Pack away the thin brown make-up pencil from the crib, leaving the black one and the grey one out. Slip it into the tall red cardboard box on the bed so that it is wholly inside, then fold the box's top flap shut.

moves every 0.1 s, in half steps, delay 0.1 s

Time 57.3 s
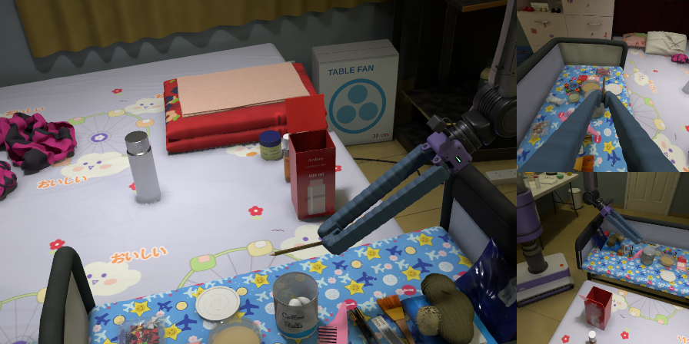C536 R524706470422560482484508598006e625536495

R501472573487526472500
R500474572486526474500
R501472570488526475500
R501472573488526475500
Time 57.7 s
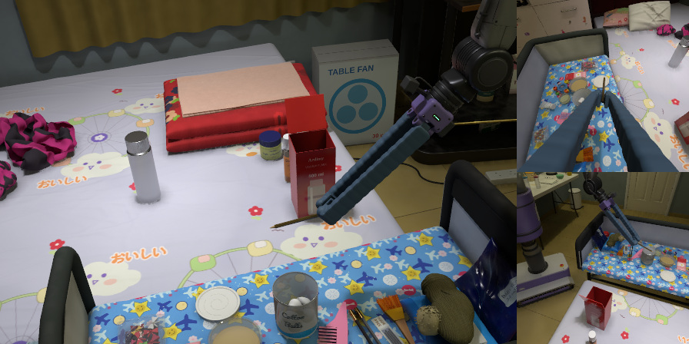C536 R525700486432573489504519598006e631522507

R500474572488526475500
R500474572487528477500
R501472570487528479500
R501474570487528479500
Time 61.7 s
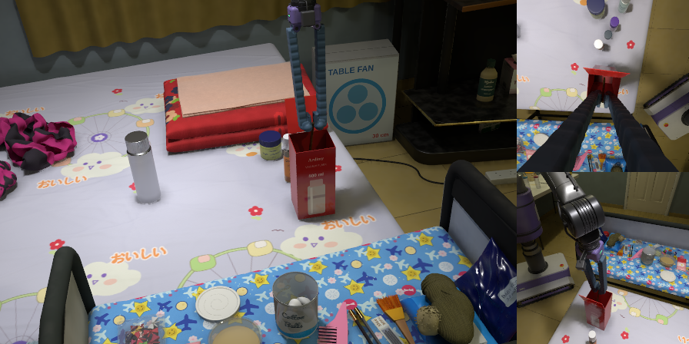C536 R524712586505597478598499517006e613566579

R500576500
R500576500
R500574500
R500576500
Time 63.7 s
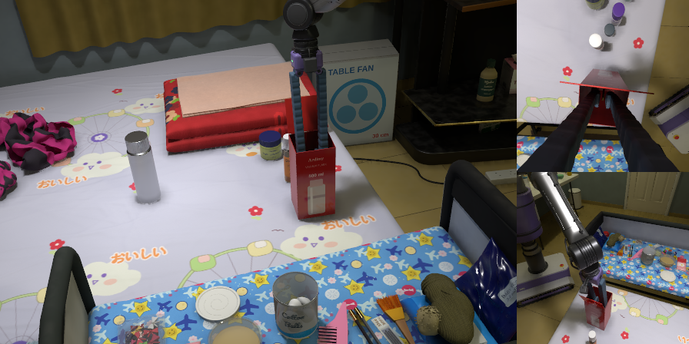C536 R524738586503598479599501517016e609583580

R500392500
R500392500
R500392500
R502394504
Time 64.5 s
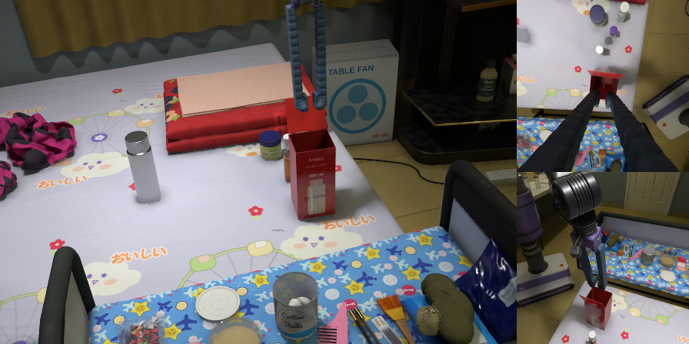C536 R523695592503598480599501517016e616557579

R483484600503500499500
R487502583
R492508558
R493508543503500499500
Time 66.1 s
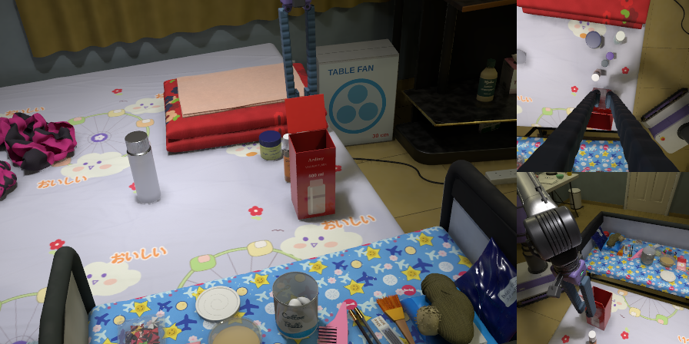C536 R518708617503598482599500517016e614591593

R502490479502500501500
R506484458503500499500
R509476443506500502500
R510484442509500501500
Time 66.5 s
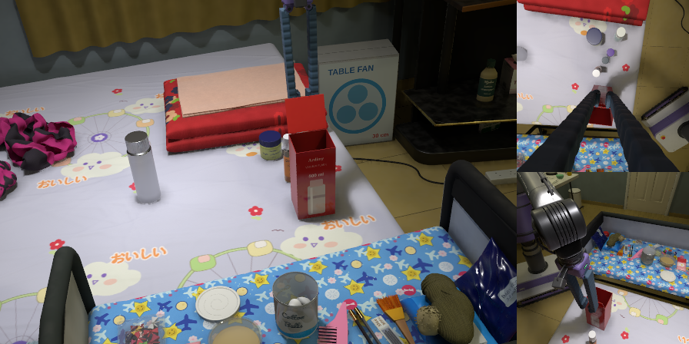C536 R519706611503599483599500517016e614581590

R513486441509500501500
R510496439509500501500
R509512441507500500500
R510518442509500501500
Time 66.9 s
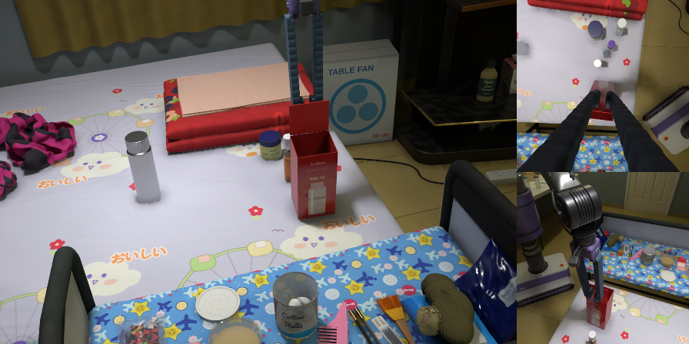C536 R522705599501599490599500517016e615561580

R509530448509500501500
R509536455509500501500
R506540466507500500500
R505542475506500502500
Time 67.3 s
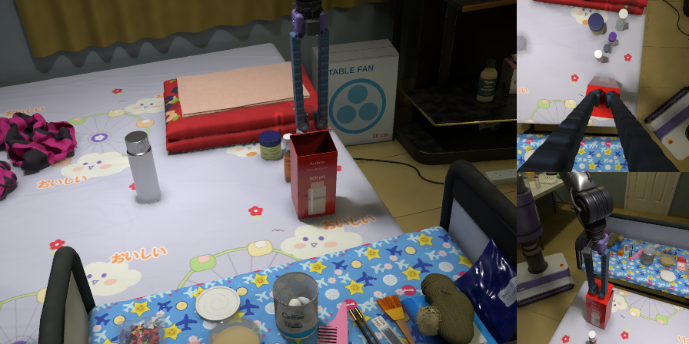C536 R523712588500600496599500517016e615554570

R504536483504500501500
R504528491503500499500
R501516496
hold
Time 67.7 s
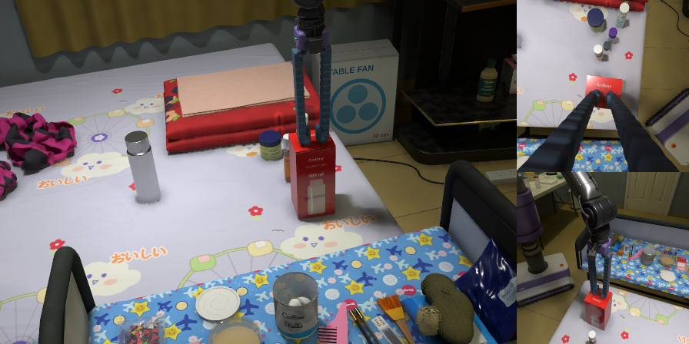C536 R524720585500600500599500517016e613556565

hold
hold
R500476500500500500504
R500448500500500500532
R502414501
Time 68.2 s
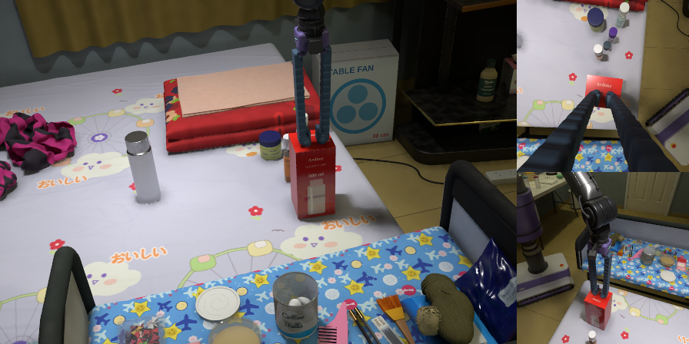C536 R524719585500600500599500517018e613555565

R502400501500500500537
R500398500
R500406500500500500526
R500426500
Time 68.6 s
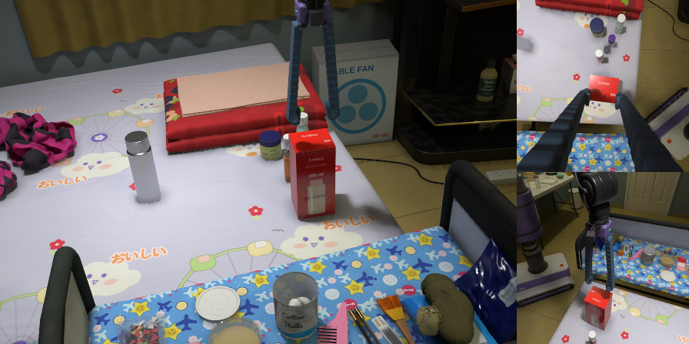C536 R524699585499600500599501517077e618543564

R502446501499500497500
R500472500
hold
hold
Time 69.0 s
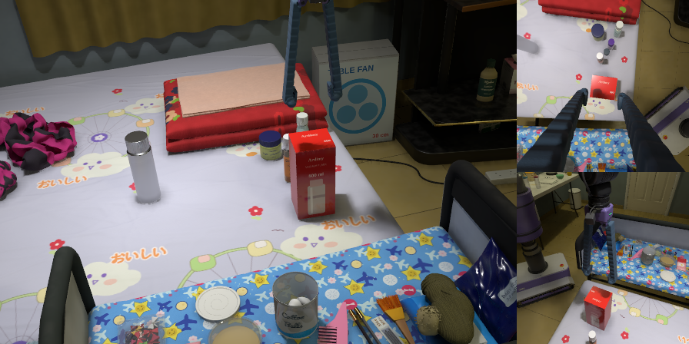C536 R524688585500600500599500517090e621538563

hold
hold
hold
hold
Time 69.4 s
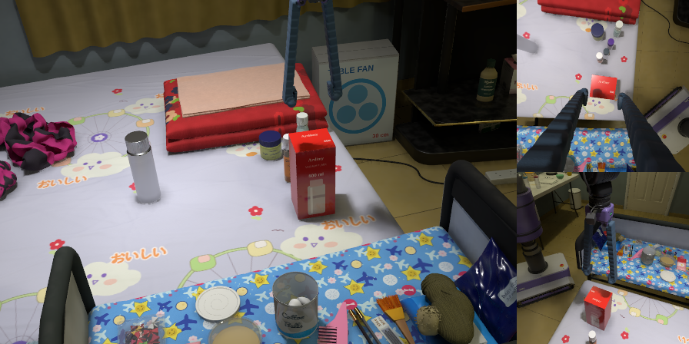C536 R524688585500600500599500517090e620539563

hold
hold
hold
hold
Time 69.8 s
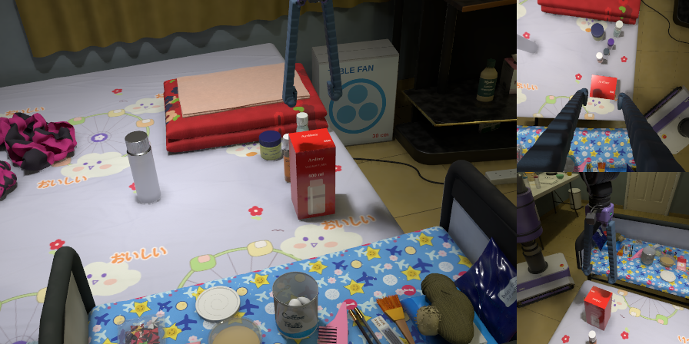C536 R524688585500600500599500517090e620539563

hold
hold
hold
hold
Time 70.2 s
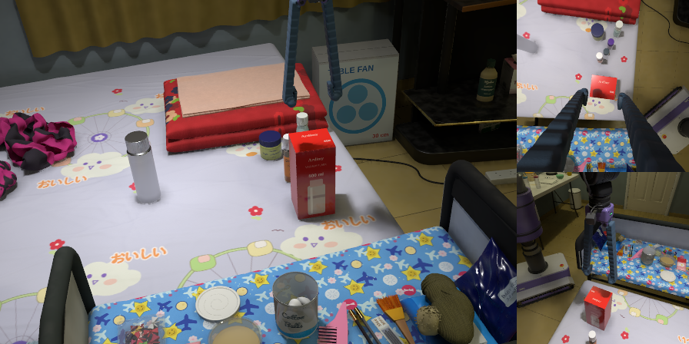C536 R524688585500600500599500517090e620539563

done
